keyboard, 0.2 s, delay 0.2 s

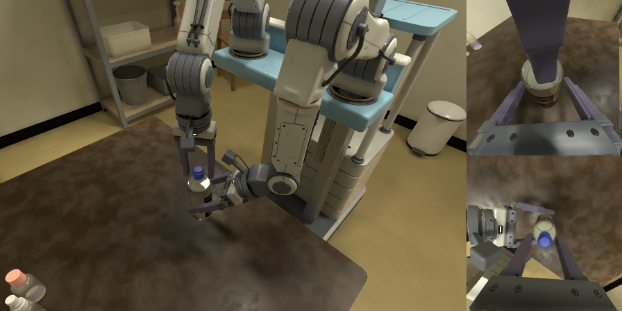R -67 445 428, 0 100 0, -99 0 12, 48. L -72 536 429, -78 58 22, 27 0 96, 80. Camera 604, 2 67 74, 100 -3 0

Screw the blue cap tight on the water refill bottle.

R> d3 r28 w11 L> d23 r17 s6
